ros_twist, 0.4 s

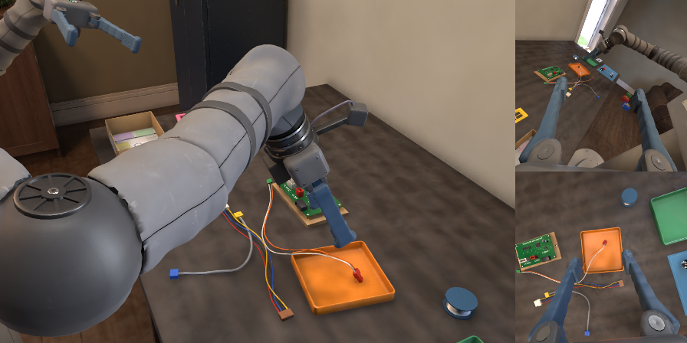R 624 -263 149, 43 -1 -90, -4 -100 0, 79. L 356 197 309, 39 -90 -19, -84 -44 33, 124. Camera 336 -751 598, 28 79 -55, 94 -33 0

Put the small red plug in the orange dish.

right_twist: {linear: {x: 0.000, y: 0.001, z: 0.002}, angular: {x: 0.00, y: 0.00, z: 0.00}}
right_gripper: {position: 0.124}
left_twist: {linear: {x: 0.000, y: 0.000, z: 0.000}, angular: {x: 0.00, y: 0.00, z: 0.00}}
left_gripper: {position: 0.124}
